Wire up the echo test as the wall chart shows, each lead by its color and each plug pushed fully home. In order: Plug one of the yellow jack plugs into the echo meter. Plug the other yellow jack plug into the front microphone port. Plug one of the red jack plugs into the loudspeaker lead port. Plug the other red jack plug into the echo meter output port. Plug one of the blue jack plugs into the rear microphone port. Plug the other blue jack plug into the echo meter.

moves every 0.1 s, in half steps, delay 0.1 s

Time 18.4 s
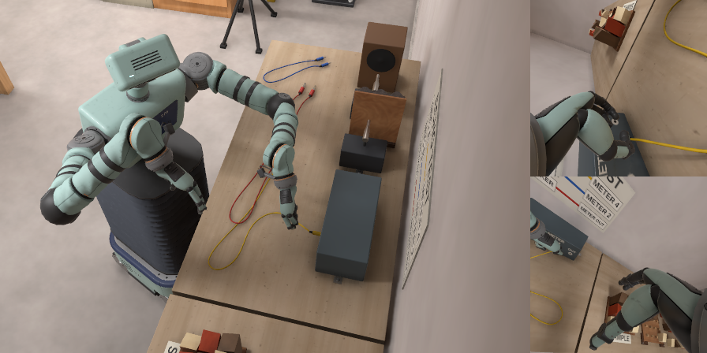C552 R451759442500600500578500437080t513490603i518589604m503590605e375758437 L517822466538592496506501600013t515479590i514442592m506464562e509802561

L438486516499470502500
L443486516500470500500
L449488513500474500500
L460490511501480503500
L480492506
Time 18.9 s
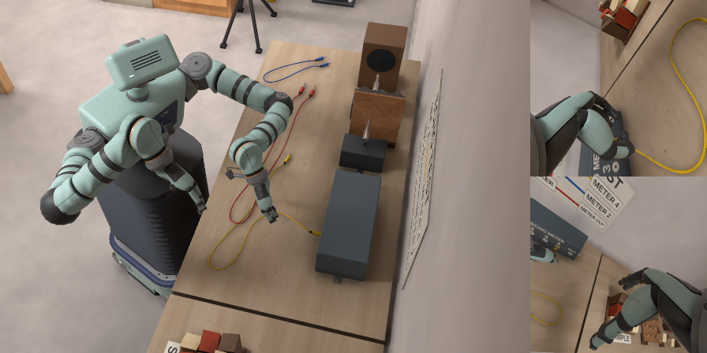C552 R451759442500600500578500437080t513490603i518589604m503590605e375758437 L501820470538592506479502598013t515479590i514443592m506464562e507798558

L493496503500498500500
hold
hold
B500501501
B498508508
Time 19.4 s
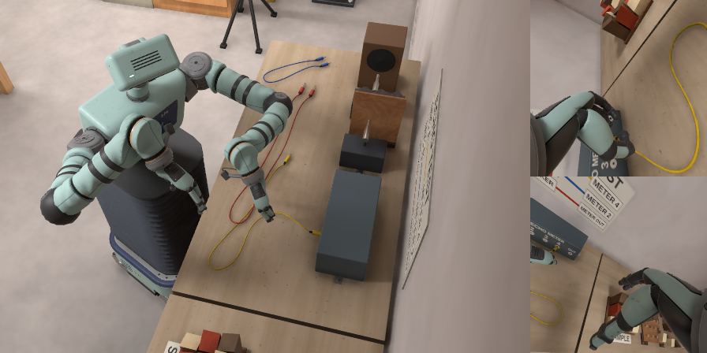C552 R452759442500600500578500437080t513490603i518589604m503590605e376758437 L500819471537593507477502597013t515479590i514443592m506464562e507797557

B493520522
B489533538
B485543550
B482550557
B481553560
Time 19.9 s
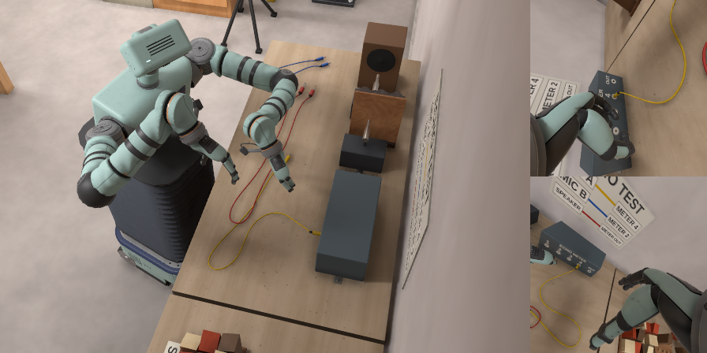C552 R473759468500600500585500448080t513490603i518589604m503590605e395757451 L517820503536593512464502593013t515479590i514443592m506464562e512797584

B481552559
L493496496 B483546553
B487537543
B492525529
B497511513
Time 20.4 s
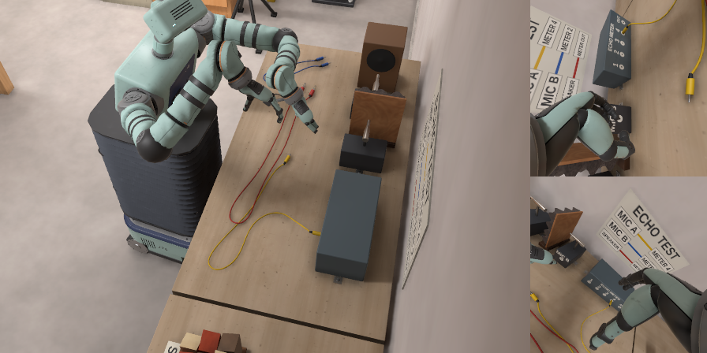C552 R498758514500600499594500466080t513490603i518589604m503590605e425758481 L534819556533593518447503585013t515479590i514443592m506464562e513797636

hold
hold
hold
hold
hold
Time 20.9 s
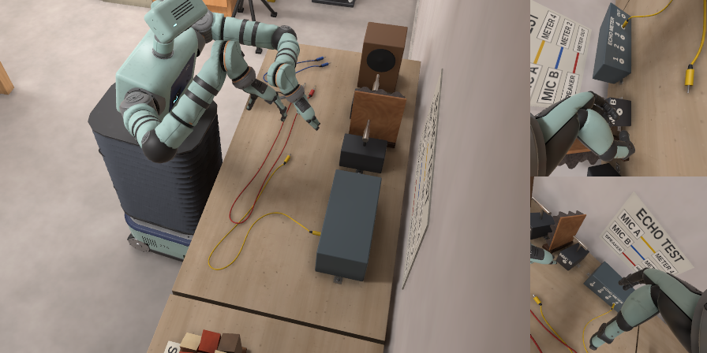C552 R499759513500600500594500467080t513490603i518589604m503590605e429758485 L535819557533593519446502584013t515479590i514443592m506464562e513797641

hold
hold
hold
hold
L485500490500492500500
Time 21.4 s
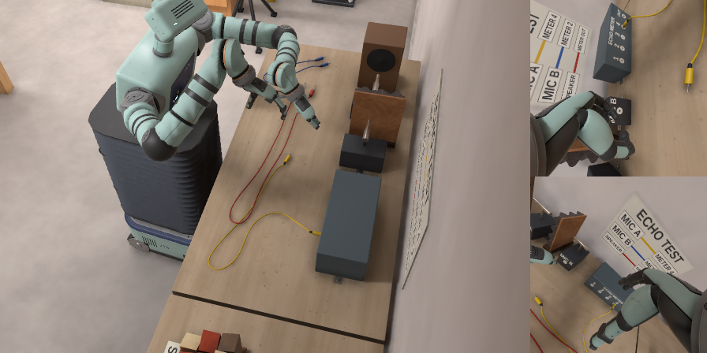C552 R499759514500600500594500467080t513490603i518589604m503590605e429758485 L535819558533593519446502584013t515479590i514443592m506464562e513797641

L469506478498482499500
L457512466498474499500
L451514457500468500500
L448516455501466498500
L448522455499466497500
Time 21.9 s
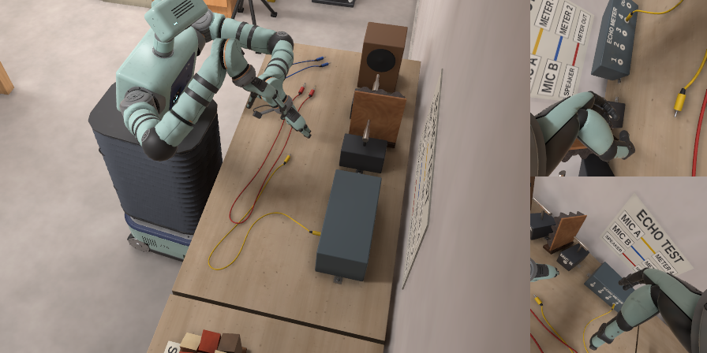C552 R499759514500600500594500467080t513490603i518589604m503590605e429758485 L525823549528593525429502570013t515479590i514443592m506464562e509795629

L450532459498468499500
L456542468498470499500
L472546480498478499500
L486542491498488499500
L494524501
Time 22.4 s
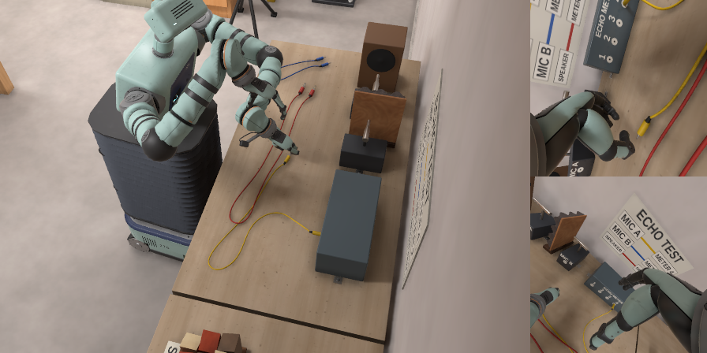C552 R499759514500600500594500467080t513490603i518589604m503590605e429758485 L515833540522592531413503550013t515479590i514443592m506464562e500796612

hold
L498496503
hold
L497498501
L499512502499498502500
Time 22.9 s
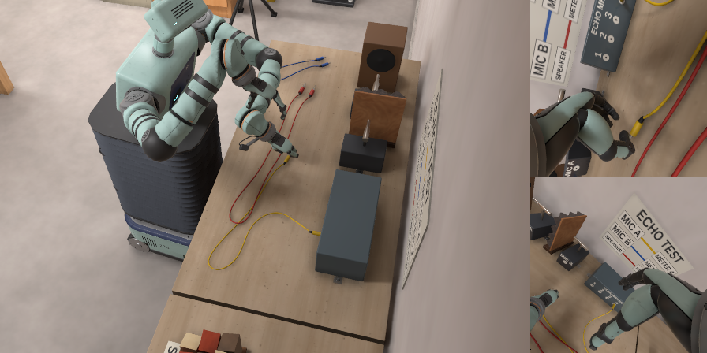C552 R499759514500600500594500467080t513490603i518589604m503590605e429758485 L514836540521593531413504548013t515479590i514443592m506464562e499798611

L498526503
L498528503
L498526503500498500500
L499518502
L499512502
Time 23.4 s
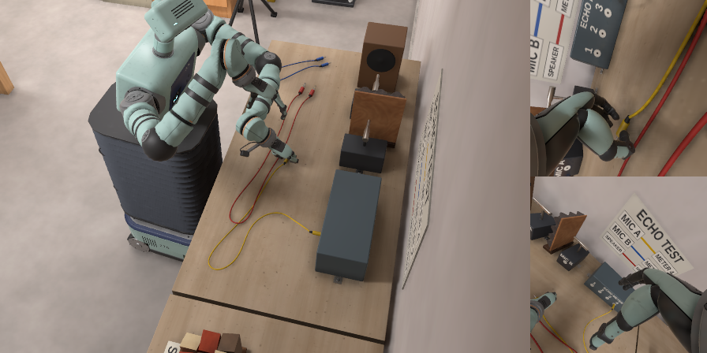C552 R499759514500600500594500467080t513490603i518589604m503590605e429758485 L514844540520593532412503547013t515479590i514443592m506464562e499801611

L498506503
hold
hold
Lt500498500i500503500
Lt500495500i500505500
hold
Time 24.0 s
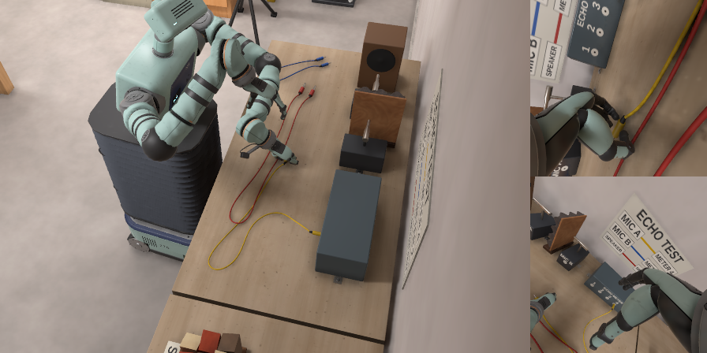C552 R499759514500600500594500467080t513490603i518589604m503590605e429758485 L514845540520593532412503547011t514478590i514444592m506464562e498802611

Li501505500
Li501505500
Li500505500
Lt500498500i500505500
Lt500497500i500505500
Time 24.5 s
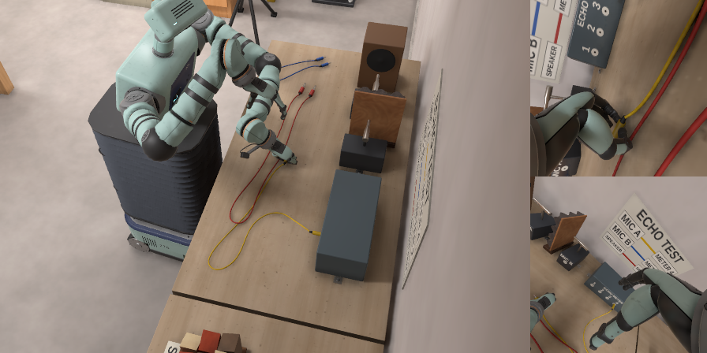C552 R499759514500600500594500467080t513490603i518589604m503590605e429758485 L514845540520593532412503547004t514474590i515450591m506464562e498802611

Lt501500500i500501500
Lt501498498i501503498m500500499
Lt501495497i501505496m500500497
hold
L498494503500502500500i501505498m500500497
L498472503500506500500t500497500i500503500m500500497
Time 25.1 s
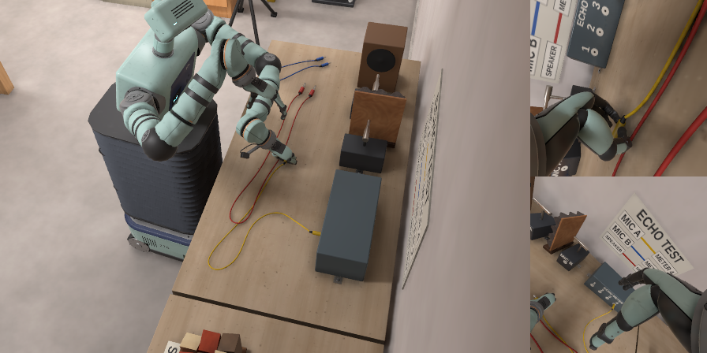C552 R499759514500600500594500467080t513490603i518589604m503590605e429758485 L514845540520593532412503547002t515473589i516452591m506464560e498803611

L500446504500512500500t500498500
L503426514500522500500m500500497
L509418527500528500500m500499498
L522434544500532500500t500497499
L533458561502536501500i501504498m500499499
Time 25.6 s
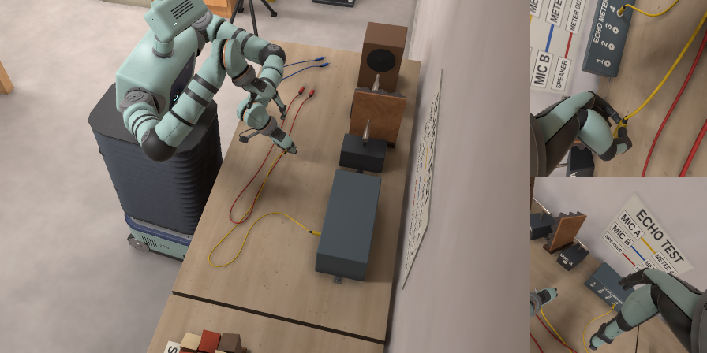C552 R499759514500600500594500467080t513490603i518589604m503590605e429758485 L515831542525593528420503560002t515473590i515453592m506463556e503796617

L540480572502538501500t501496498i501504497m500500499
L543492579502538501500t501495498i501505497m500500498
L543498582502536501500t501494498
L545498583502536501500t500493497i501506497
L545498583502538501500m500499499
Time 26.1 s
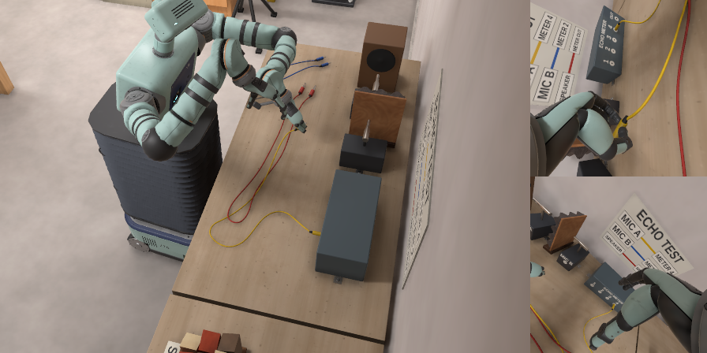C552 R499759514500600500594500467080t513490603i518589604m503590605e429758485 L527826561533593518446502584002t515473590i515453591m506463553e513800644

L543498582502538501500t500492497i501507497
L543500582502536501500
L544500580502536501500
L544498580500538500500
L545498578500538500500
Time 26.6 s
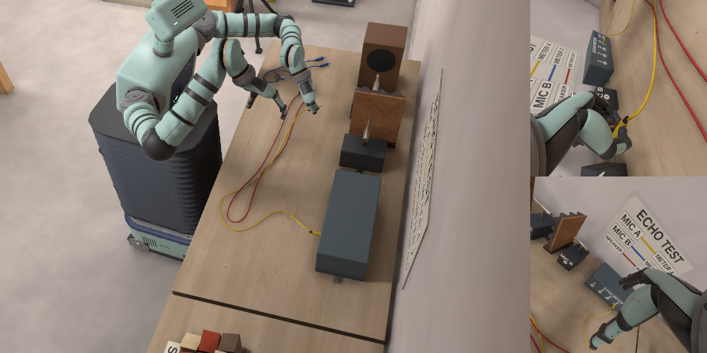C552 R499759514500600500594500467080t513490603i518589604m503590605e428758485 L540826582537593507480501598002t515472591i515453592m506462553e512805672

L551506570502536501500
L558516558502536501500e488522519
L562528537502534501500
L562536518503528499500
L548532502501520498500
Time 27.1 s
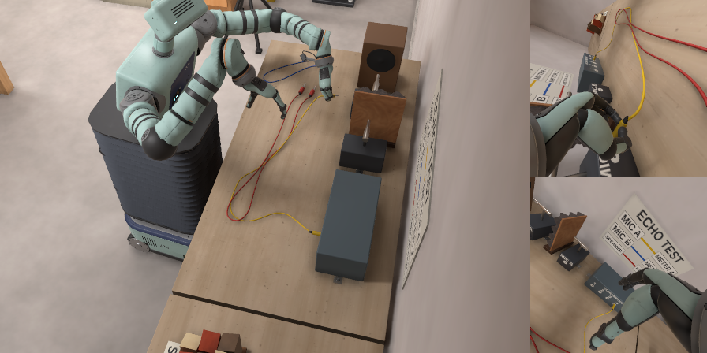C552 R499759515500600500594500467080t513490603i518589604m503590605e428758485 L555830598536593493514501599002t515472591i515453592m506462553e508809683

L531522496501512498500
L514510497501506498500
L501500498
Lt500495498i501506497
Lt500497498i501504498m500500501
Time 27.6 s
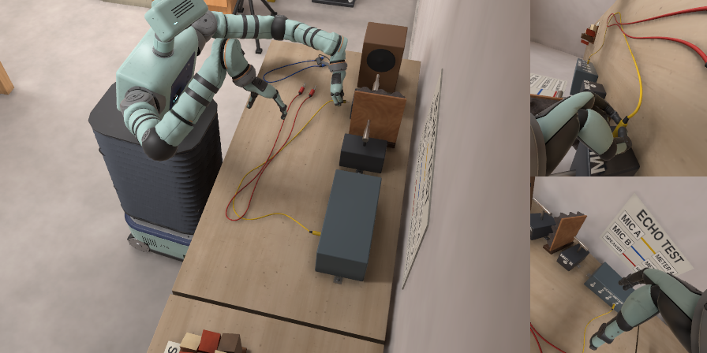C552 R499759514500600500594500467080t513490603i518589604m503590605e428757485 L564836598535593490525501597002t515472591i515453592m506462553e509812677

Lm500501502
L501494498501500503500
L504492498503500507500
L505494496504500509500
L505494496503502511500
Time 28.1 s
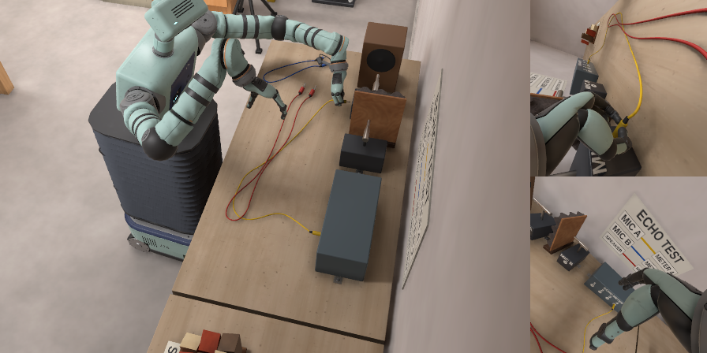C552 R499759515500600500594500467080t513490603i518589604m503590605e428758485 L564835598533594491525500597002t515473591i516453592m506463554e510811675

L504494498502502508500
L506496499
L508496498
L508496498
L503496499500500500500
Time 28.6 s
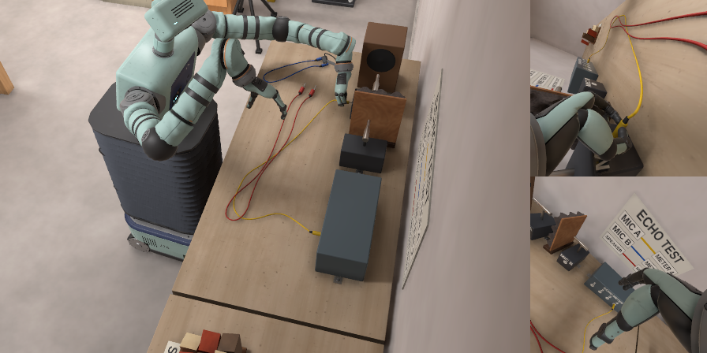C552 R499759515500600500594500467080t513490603i518589604m503590605e428758485 L566835597527596492526501597002t515473591i516453592m506463554e511809671

Lm500500501
Lt500495498i501505497
Lt500496499i501504498
Lt500494498i501506497
Lt500489495i501510494
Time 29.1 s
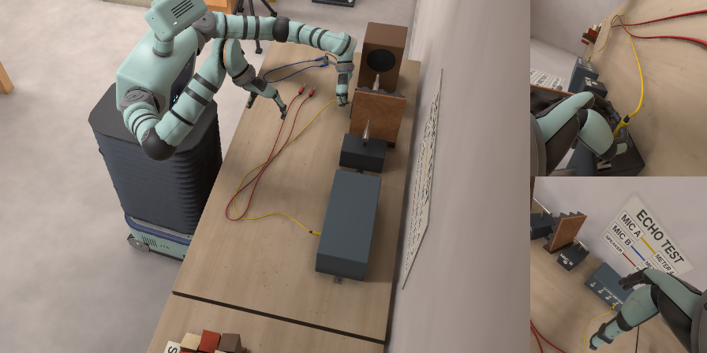C552 R499759515500600500594500467080t513490603i518589604m503590605e428758485 L567835597527596492526501597002t515473591i516453592m506463555e511809670

Lt501484491i503514490m500500499
L502496501500502500500t501483491i501515490m500500498
L503496499499506497500t501482490
L506496499499506497500t502481488i502516487
L507496500501506498500t502480487i504517486
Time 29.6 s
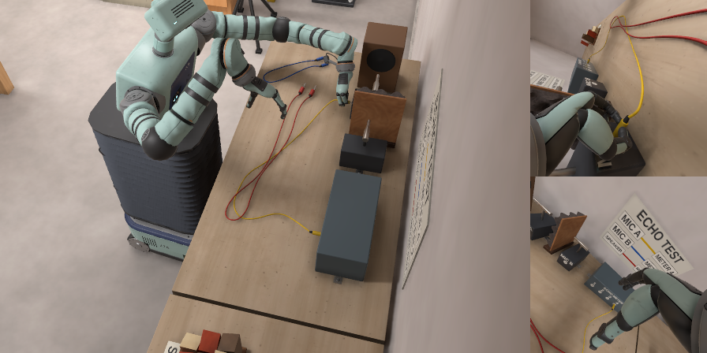C552 R499759515500600500594500467080t513490603i518589604m503590605e428758485 L567835597527596492527501596002t515473591i516454592m506463554e511809669

L506496501500506500500m500499499
L506496501500506500500
L507498500500506500500
L509498501
L511498502499502497500
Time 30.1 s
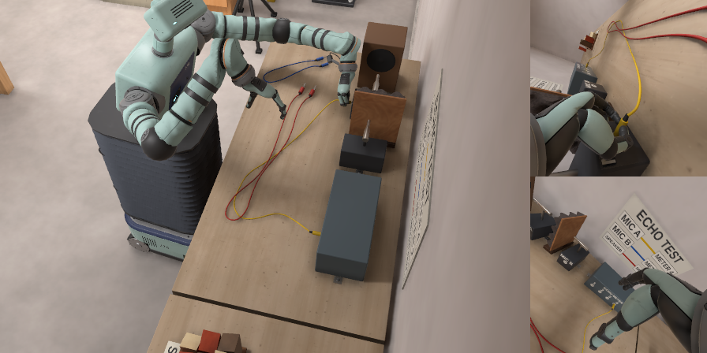C552 R498759515500600500594500467080t513490603i518589604m503590605e429758485 L568835596527596490534500594002t517472591i516454592m506462553e512808666

L511498502
L511498502500500500500
L512498503
L511498502
L509496501
